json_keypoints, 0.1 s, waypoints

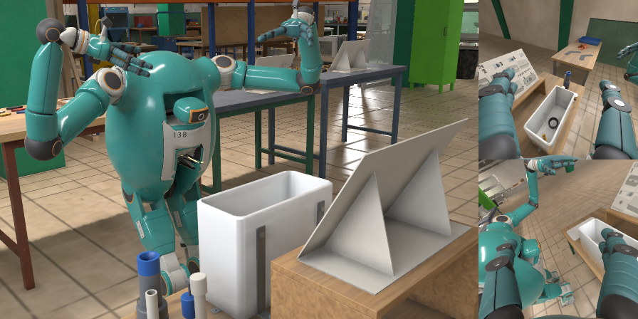R 291 -255 646, 24 91 -33, 90 -34 -29, 126, tips 0 -75 146, 12 74 147, -12 74 147. L 479 116 687, 47 -85 -24, -87 -49 1, 126, tips 0 75 145, 12 -74 147, -12 -74 147. Base. Camera 1509 -950 774, -73 62 -29, 65 76 -2
{"right": {"points": [262.1, -364.9, 685.2, 225.2, -230.6, 666.9, 356.3, -279.8, 625.2], "thumb": [0.0, -74.9, 145.6], "index": [11.5, 73.6, 146.7], "middle": [-11.5, 73.6, 146.7]}, "left": {"points": [422.7, 218.0, 715.8, 415.3, 80.5, 687.9, 543.0, 151.4, 686.7], "thumb": [0.0, 75.2, 145.4], "index": [11.5, -74.1, 146.5], "middle": [-11.5, -74.1, 146.5]}, "base": [0.0, 0.0, 0.000]}

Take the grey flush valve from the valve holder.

{"right": {"points": [262.8, -364.0, 685.1, 225.9, -229.7, 666.8, 357.1, -278.8, 625.2]}, "left": {"points": [422.7, 218.3, 716.6, 416.1, 80.7, 688.7, 543.4, 152.4, 687.8]}, "base": [102.9, -40.7, 0.025]}
